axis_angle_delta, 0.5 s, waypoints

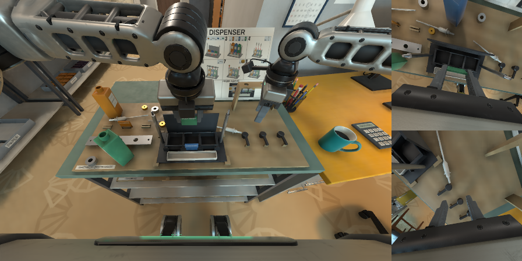R 431 -213 122, 0 1 -100, 93 -36 0, 44. L 367 20 168, 25 1 -97, 3 -100 0, 45. Base. Head 0 52. Camera 115 0 433, 62 0 -79, 0 -100 0

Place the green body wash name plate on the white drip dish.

right position: 0.0 0.0 0.0
left position: -1.7 -6.5 -7.8; rotation: -0.92 -0.24 -0.31 0.4; gripper: 3.4
base: 0.0 0.0 0.0
head: 0.1 -0.1
